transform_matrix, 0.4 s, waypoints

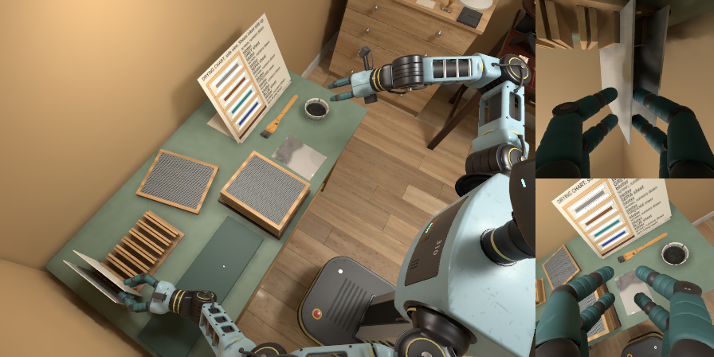R 503 -301 1172, 67 -4 -74, -38 -88 -29, 24, tips 18 -20 131, 19 20 131, -19 19 131, -19 -20 132. L 695 467 929, 92 37 -9, -38 93 0, 16, tips 18 16 131, 19 -16 131, -19 -16 131, -19 16 131. Base. Camera 339 361 1853, 22 -39 -89, -83 -56 4
right matrix: 0.641 -0.377 0.669 0.503 -0.473 -0.880 -0.043 -0.301 0.605 -0.289 -0.742 1.172; gripper: 0.024; thumb: 0.018 -0.020 0.131; index: 0.019 0.020 0.131; middle: -0.019 0.019 0.131; ring: -0.019 -0.020 0.132
left matrix: -0.080 -0.376 0.923 0.695 -0.031 0.927 0.375 0.467 -0.996 0.002 -0.085 0.929; gripper: 0.016; thumb: 0.018 0.016 0.131; index: 0.019 -0.016 0.131; middle: -0.019 -0.016 0.131; ring: -0.019 0.016 0.131
base: 0.000 0.000 0.000

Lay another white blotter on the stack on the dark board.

right middle: -0.019 0.020 0.131
left matrix: -0.082 -0.378 0.922 0.698 -0.032 0.926 0.377 0.467 -0.996 0.001 -0.088 0.929; gripper: 0.013; thumb: 0.018 0.014 0.131; index: 0.019 -0.014 0.131; middle: -0.019 -0.013 0.131; ring: -0.019 0.013 0.131
